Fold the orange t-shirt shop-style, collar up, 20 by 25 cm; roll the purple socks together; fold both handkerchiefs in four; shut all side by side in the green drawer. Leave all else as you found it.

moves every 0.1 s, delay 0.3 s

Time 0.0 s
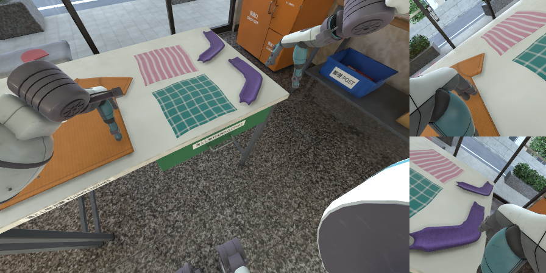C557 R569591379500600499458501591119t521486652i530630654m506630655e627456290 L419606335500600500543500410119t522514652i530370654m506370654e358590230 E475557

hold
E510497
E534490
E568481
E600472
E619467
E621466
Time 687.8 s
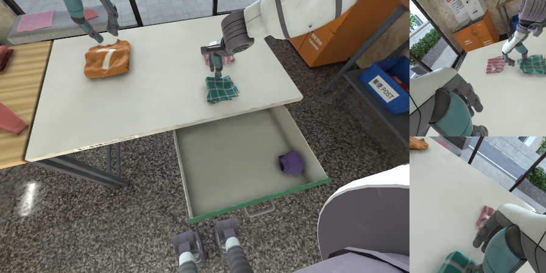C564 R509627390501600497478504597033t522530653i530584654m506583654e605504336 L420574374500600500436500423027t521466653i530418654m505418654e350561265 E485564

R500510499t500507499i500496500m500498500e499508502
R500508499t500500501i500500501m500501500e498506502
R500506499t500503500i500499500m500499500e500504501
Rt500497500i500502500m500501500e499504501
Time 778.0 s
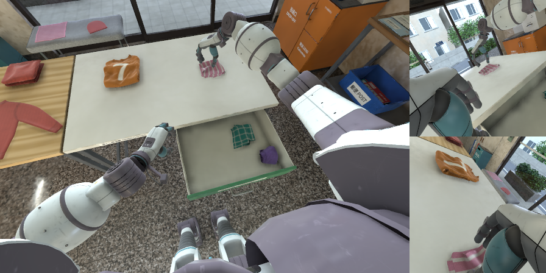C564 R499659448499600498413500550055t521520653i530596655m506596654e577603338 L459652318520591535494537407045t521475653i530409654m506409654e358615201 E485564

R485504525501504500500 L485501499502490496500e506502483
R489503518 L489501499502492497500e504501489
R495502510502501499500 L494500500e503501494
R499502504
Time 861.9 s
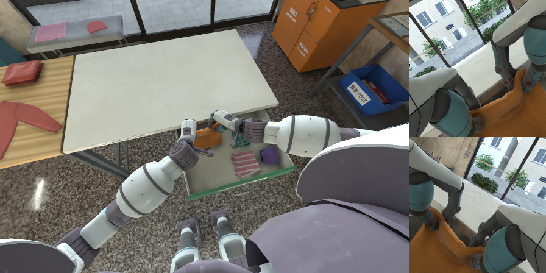C564 R509679350469594517444468576003t524547653i535569655m506572653e643598286 L480680343500594533510533406003t522451652i528429654m506427653e397646222 E485564

R500501500 L500501499
R501501495499500500500 L501501495499500500500e498499500
R503501490 L503501490e498499497
R504501485498499499500 L504501485498500500500
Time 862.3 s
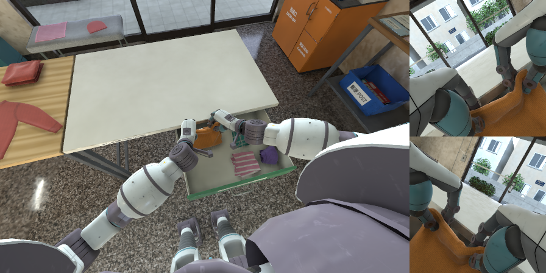C564 R509680351468593520445465576003t524547653i535569655m506572653e643601283 L480680344500593536510536407003t522451651i528429654m506427653e398646221 E485564

R504502481498499498500 L505503481497500500500
R505503479498499497500 L506503479496500500500
R506505479497499497500 L506504479496500500500
R505506480497499498500e505493498 L506506480497500500500e499500491
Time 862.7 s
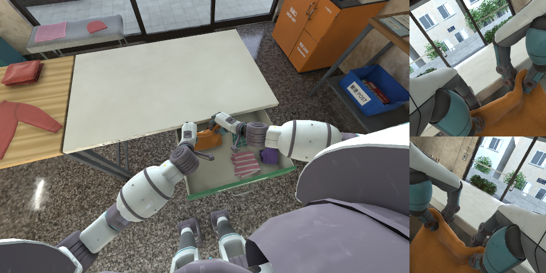C564 R510680347469593517444467576003t524547653i535569655m506572653e644599282 L481680339500594534510534406003t522451652i528429654m506427653e397646219 E485564

R505509480497500498500e504496497 L505509480497500500500
R505510480498500498500 L505510481497500500500
R505511481498499498500 L505511481497501500500
R505510482498499499500 L505510482497501500500
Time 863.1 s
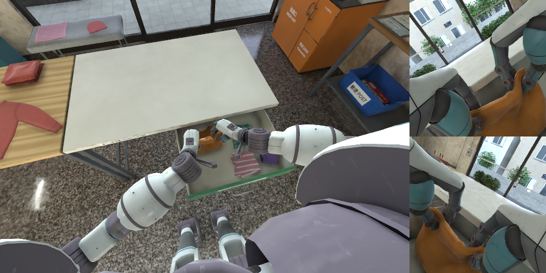C564 R513683338472595513442472577003t524547653i535569655m506572653e646597281 L484683330501596529510529405003t522451652i528429654m506427653e397646215 E485564

R504510484498500499500 L504509485497500500500
R503508488498500498500 L503508488
R502506491 L503507491498500500500
L501504495
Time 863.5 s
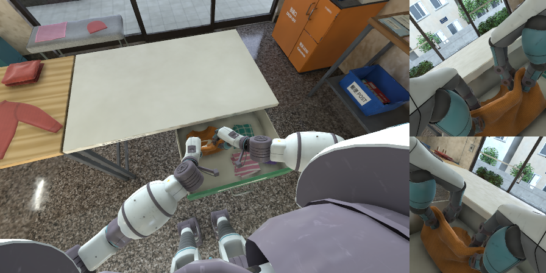C564 R515687329474596511442476577003t524547653i535569655m506572653e648597278 L486687322501597525509525404003t522451652i528429654m506427653e398646210 E485564

R501501498
hold
hold
hold
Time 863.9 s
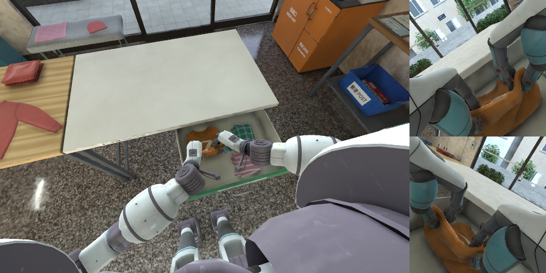C564 R516689326475596509441477578003t524547653i535569655m506572653e648598276 L487689318501597523509523403003t522451652i528429654m506427653e399647207 E485564

R501503497499499500500 L501502497499500499500
R501507494498499499500 L502506494
R502509492 L502509492498500500500
R502510490498500498500 L503511490497500500500e500500498
R503512489498500498500 L504512489497500500500
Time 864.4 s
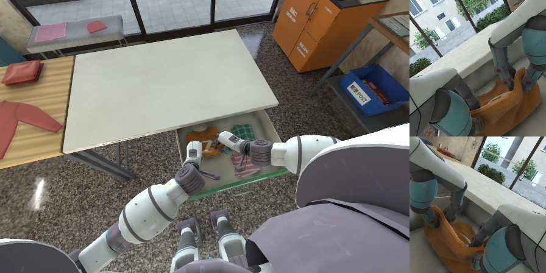C564 R516690325475597508441478578003t524547653i535569655m506572653e648597276 L487690317502597522510522403003t522451652i528429654m506427653e399647207 E485564

R503513489498499498500 L503512488497500500500
R503513488498499498500 L503512488497500500500
R503512488498499498500 L503513488497500500500
R503513487497500498500 L503513488497500499500
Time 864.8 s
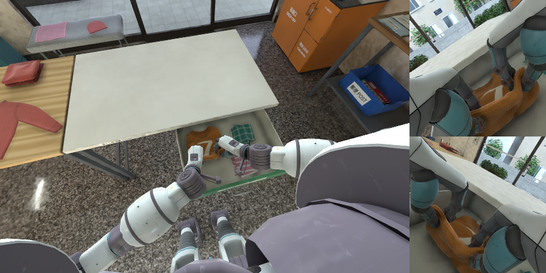C564 R517695321478597505440482578003t524547653i535569655m506572653e648599275 L489695313502598519510518402003t522451652i528429654m506427653e399647205 E485564

R503513488497500498500e499501502 L503513488497500499500
R503513488497499498500 L503513489497501500500
R503512489498499498500 L503512489497501500500
R503512489498499498500 L503512490497500500500e500500498
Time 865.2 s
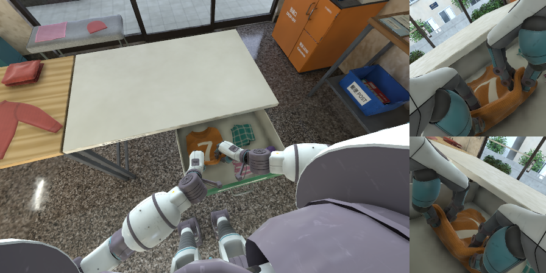C564 R519700315481598502439487578003t524547653i535569655m506572653e647600273 L490701308502599514510514401003t522451652i528429654m506427653e400647202 E485564

R503511490498500498500 L503511490497500500500
R502509493498500498500 L502508492497500500500
R501506494 L502506494
R500503497
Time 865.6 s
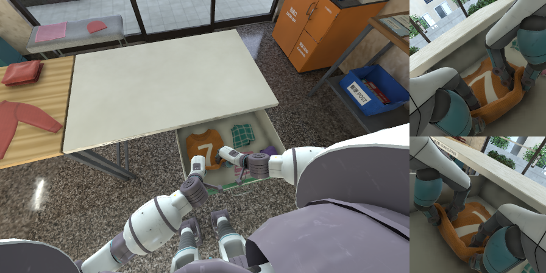C564 R520706311483599499438491578003t524547653i535569655m506571653e647601273 L491706303502599510509510401003t522451652i528429654m506427653e401647200 E485564

hold
hold
hold
hold
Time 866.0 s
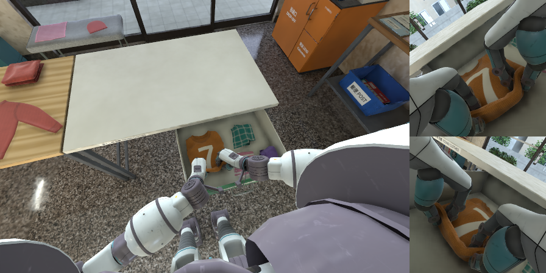C564 R521708308485599497438492578003t524547653i535569655m506571653e646602273 L492708301503600508509508401003t522451652i528429654m506427653e401647199 E485564

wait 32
R501500499498499499500t501531487 L500500499498500500500m500507497
R501499498497499498500t500518493i494488495m500500499 L501500497497500499500t502486494i501511496m500500499
R501499498497499498500t498493499i495510499m500514501 L501499497497500499500t500510500i501490500m500487501
R500500497498500498500t498474500i497524500m500523501 L500499497497500500500t499527502i501477501m500479502
R500499497498500498500t499471501i498522500m500522501 L501499498496500500500t499530502i500477500m500478501
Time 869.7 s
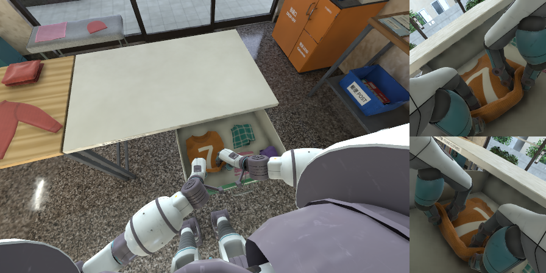C564 R521708308486599496437494578003t524547653i535569655m506571653e646602273 L492708301503600507509506401003t522451652i528429654m506427653e401647200 E485564

R500499497497499498500i499521500 L501499498496501500500t500523501i500482500m500487500
R501499498497499498500t500492500i499509499m500505500 L501498498497501500500t500509500i500493500m500495500
R501499498498500498500t500499500i500504500 L500499498497500500500t500501500i500498500
R501499497498500498500 L501499498497500499500t500499500
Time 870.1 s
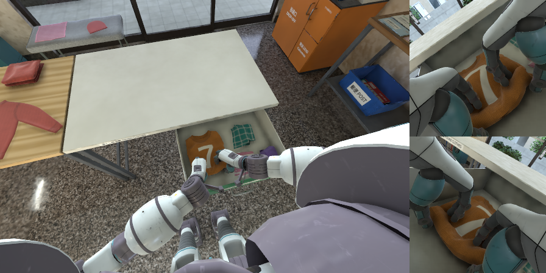C564 R521707307488599492437499578049t522523653i530591655m506594654e646601275 L492708299504600502509501400049t521476653i530408655m506406654e401647200 E485564

R500499497497499498500i500499500 L501499497497500499500
R500499498497499498500i500499500 L501499497497500500500
R500498498498500498500 L501499498497500500500
R501499497498500498500 L501499498497500500500
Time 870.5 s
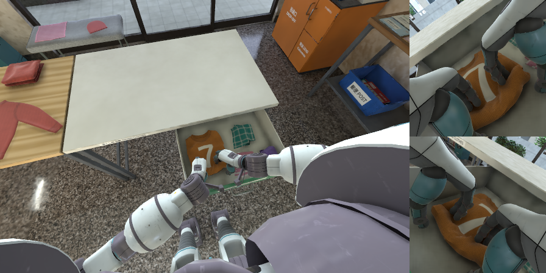C564 R522707305491599489437503577057t521519653i530597655m506597654e646601277 L493707298504600497509497400057t521480653i530404655m506403654e401647201 E485564

R501499497497499498500 L501499497496500500500
R501499497497499498500 L501499497496500500500
R500499498498500498500 L501499498497500500500
R500500498498500498500 L500499498497500499500
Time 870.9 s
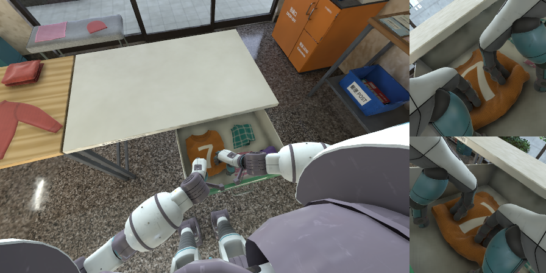C564 R522706304494599485436508577057t521519653i530596655m506597654e645600279 L493707296504600493509492401056t521480653i530404655m506403654e402648202 E485564

R500499497497500498500 L500499498497500499500
hold
L501500499
hold
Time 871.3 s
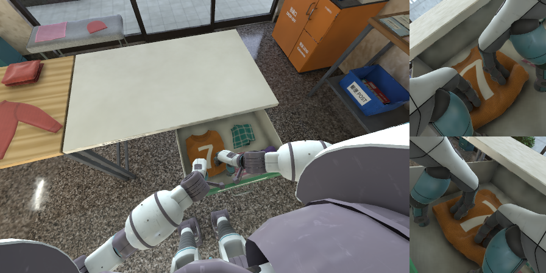C564 R522706303497598482436513576057t521519653i530596655m506597654e645600281 L493706295505599488509487401056t521480653i530404655m506403654e402648203 E485564

hold
hold
hold
hold
hold
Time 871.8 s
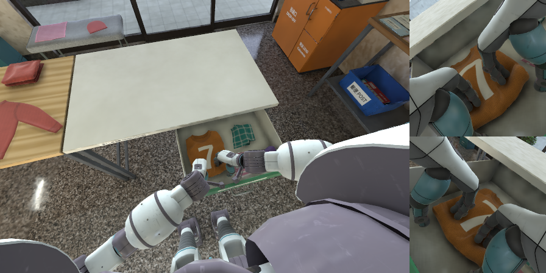C564 R522706302498598480436514576057t521519653i530596655m506597654e644600282 L493706295505599487509487401056t521480653i530404655m506403654e403648203 E485564

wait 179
R501492501501500501500 L499491501501500500500e497499503
R502483502502500502500 L499482502502500501500e496499503
R503475503503500502500 L499474503504500501500e497499502
R503471503504501503500 L499469504505500500500e497499501
R506469503505502503500 L496466506505500500500e495498502
R508469502506502503500 L493465508506500501500e494497503
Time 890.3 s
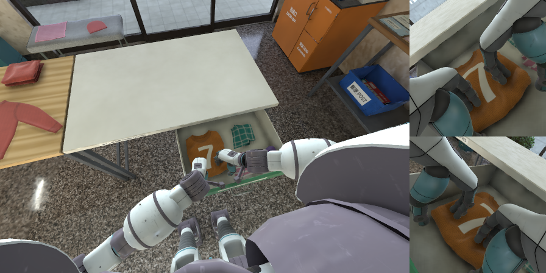C564 R523701303496598482436511576057t521519653i530596655m506597654e646598281 L493701295504599489509489401056t521480653i530404655m506403654e402648204 E485564

R512471501507503503500 L490466510506500501500e491496504
R515474500508504503500 L488468510506500500500e488495505
R517476500508505503500 L486469511506501500500
R517477499508505503500 L485470512506501500500
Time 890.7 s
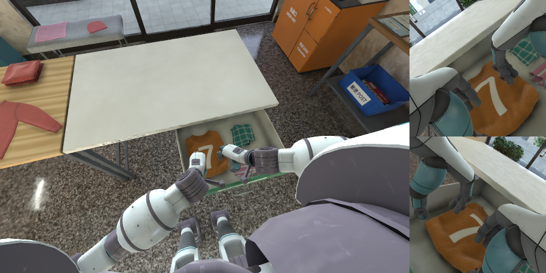C564 R525688305491599491438502578057t521519653i530596655m506597654e652589279 L491686299504600498509498400056t521480653i530404655m506403654e400647204 E485564

R516479499508505502500 L481472513506500500500
R516483498508505502500 L477476513506500500500
R515488497507504502500 L473482512505500500500
R514493496506503501500 L469486512504500500500e470482500
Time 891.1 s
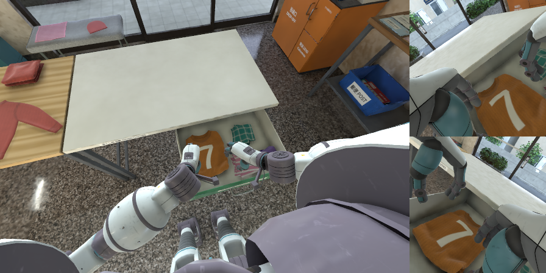C564 R532677305487599503444490582057t521519653i530596655m506597654e658578275 L485673304504600507508507401056t521480653i530404655m506403654e394644206 E485564

R512496496505502501500 L466490511504500500500e467478498
R512497496504502501500 L465492511504500500500
R512498496504502501500 L465494511503500500500
R511498496504502500500 L465493511503500500500
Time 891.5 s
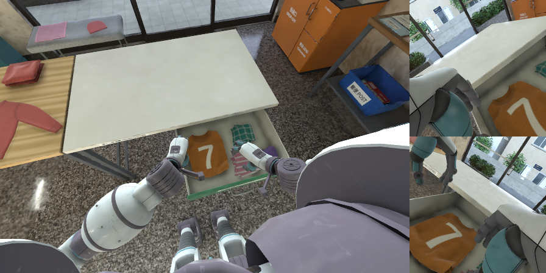C564 R538672304485598514449480584056t521519653i530596655m506597654e662570272 L473665310504599514508514401056t521480653i530404655m506403654e384639206 E485564

R512499496504502500500 L464493511503500500500
R511499496504502501500 L464494510503500500500e470472494
R511499496504502501500 L465494511503500500500
R511498496504502501500 L465494511503500500500
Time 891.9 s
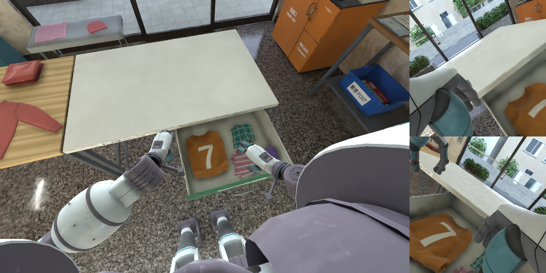C564 R543671303484597520451475584056t521519653i530596655m506597654e663565271 L458662314505598519507518402056t521480653i530404655m506403654e371629204 E485564

R512498496505502501500 L465493511503500500500
R512499495504502500500 L465494510504500500500
R511499496504502500500 L468494509
R509498497503502501500 L472495508503500499500e482474495
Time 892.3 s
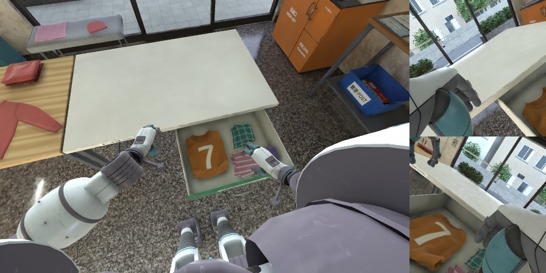C564 R548670302483595526454469583056t521519653i530596655m506597654e664561270 L443659319505597523507522403056t521480653i530404655m506403654e359617201 E485564

R507499497503502501500 L477495508e486479497
R505499498 L483497506502500500500e491486497
R503500499 L491499503
hold
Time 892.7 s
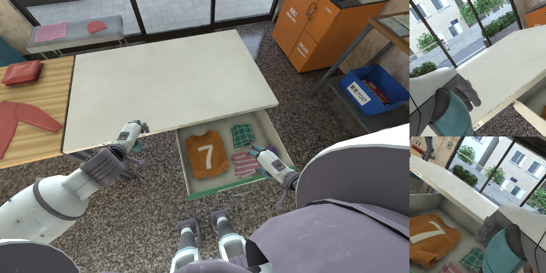C564 R552669300483593532457464583056t521519653i530596655m506597654e665559270 L429656323505596527507527404056t521480653i530404655m506403654e350605198 E485564

hold
hold
hold
R501500496501500500500t500502500i500498500m500499500
R503500492502500501500t500505500i500495500m500495500
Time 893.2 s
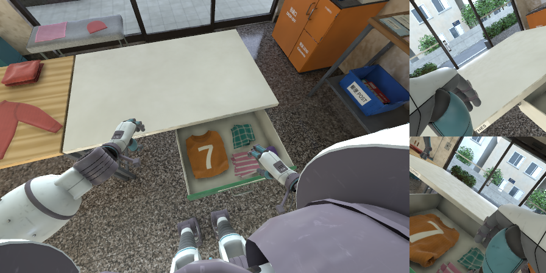C564 R553669300483593533458463583056t521519653i530596655m506597654e665558269 L426656324505596528507528404056t521480653i530404655m506403654e348601197 E485564

R505500489502500501500t500505500
R505500487502501501500t500505500i500495500m500495500
R505501485503501501500t500504500i500495500m500495500
R506501484503500502500t500504500i500495500m500495500
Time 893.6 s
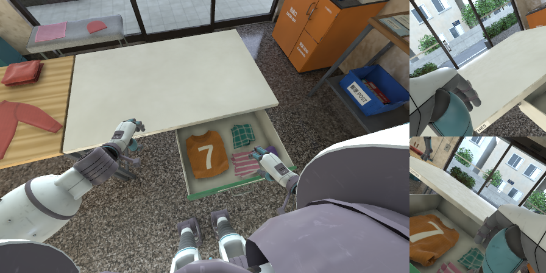C564 R554669297482592535458461582051t521522653i530593655m506594654e665558269 L426656324505596528507528404056t521480653i530404655m506403654e348601197 E485564

R506501484503500502500t500504500i500495500m500495500
R506501484503501501500t500504500i500495500m500495500
R506501484503501501500t500504500i500495500m500495500
R506502484503500501500t500505500i500495500m500495500
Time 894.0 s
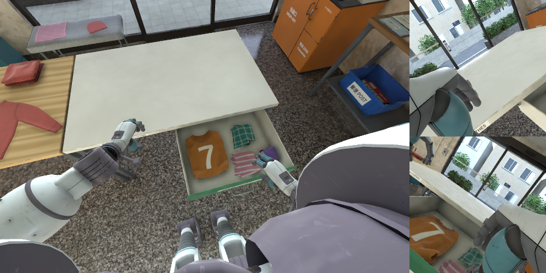C564 R557669291480590538459457580040t522527653i530587655m506588654e665559267 L426656324505596528507528404056t521480653i530404655m506403654e348601197 E485564

R506504485503500502500t500505500i500495500m500495500
R505505485503500502500t500505500i500495500m500495500
R505507485504501502500t500505500i500495500m500495500
R506509486504501502500t500505500i500495500m500495500
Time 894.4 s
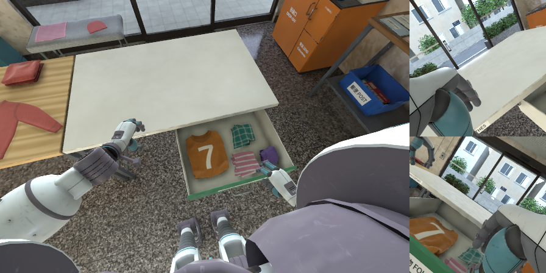C564 R559669285479588543461452579029t522532653i530581655m506582654e666560265 L426656324505596528507528404056t521480653i530404655m506403654e348601197 E485564

R505511488504501502500t500505500i500495500m500495500
R505512490504500501500t499505500i500495500m500495500
R504513491504500501500t499505500i500495500m500495500
R504514492504501502500t500505500i500495500m500495500e496517493
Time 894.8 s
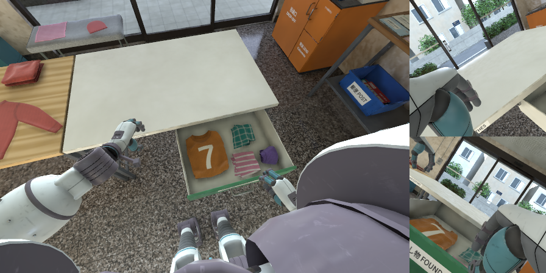C564 R561672279476585548463447576017t522538654i530575655m506576654e665564261 L426656324505596528507528404056t521480653i530404655m506403654e348601197 E485564

R504516493504501502500t500506500i500494500m500495500
R503516495504500502500t500506500i500495500m500495500
R502516496503500502500t500506500m500496500
R502516499503501501500t500503499i500497499m500499500
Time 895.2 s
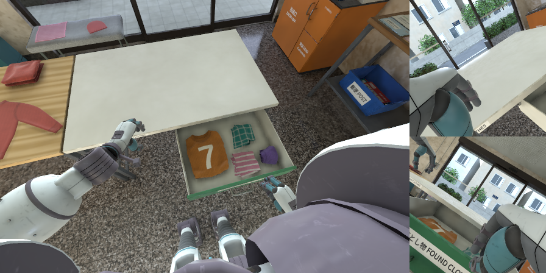C564 R563678275475581553466441573005t521544654i530569655m506569654e664571258 L426656325505596529507528404056t521480653i530404655m506403654e348602198 E485564

R501517502503501501500t501513495i500491496m500496498 L499499500
R500516503502500501500t502522491i499485493m500492496
R499515503502500501500t502518493i499488495m500494497 L500500500
R500513502502500500500t501509497i499494498m500499500
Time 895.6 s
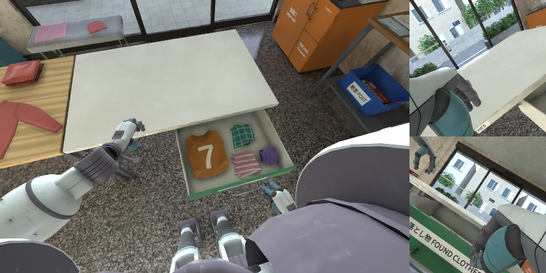C564 R564685274473577558468436570000t521549653i530565655m506565654e662578254 L426656325505596528507528404056t521480653i530404655m506403654e348602198 E485564

R500511502501500500500t501501500i500499500m500502501
R500508502501500500500t501500500
hold
R500501500i501498499
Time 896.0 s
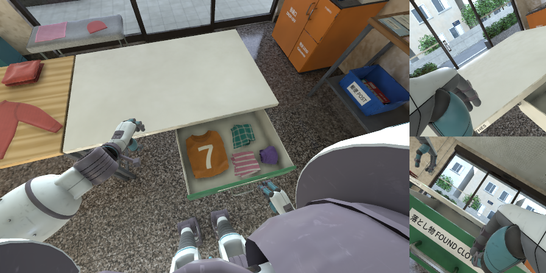C564 R564691276472575560468434568000t520552652i530565655m506562653e660584251 L426656325505596528507528404056t521480653i530404655m506403654e348601197 E485564

hold
hold
R499500503
R498500507
R497500510
